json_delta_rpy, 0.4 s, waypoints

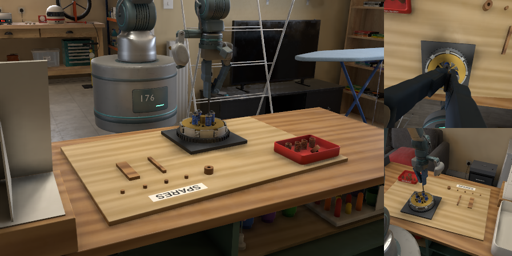R 526 30 169, -2 0 -100, -22 -98 0, 4. Base. Camera 1462 -563 431, -82 47 -32, 49 87 1

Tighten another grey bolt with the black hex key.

{"arm": {"position": {"x": -0.8, "y": 0.8, "z": -4.9}, "rotation": {"roll": 0.0, "pitch": 0.1, "yaw": 0.0}, "grip": 0.00}, "base": {"forward": 0.0, "left": 0.1, "turn_left": 0.0}}
